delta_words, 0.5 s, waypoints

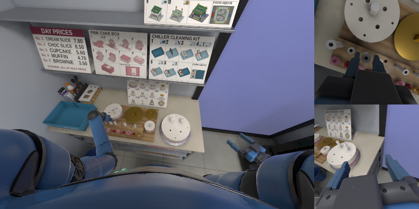R 483 649 198, -36 41 84, 92 -1 40, 94. L -422 819 414, -2 94 34, 100 0 7, 36. Base. Camera 940, 0 82 58, 100 0 0

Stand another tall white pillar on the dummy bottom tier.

R right 0 L down 18 tipaway 0 B500500500
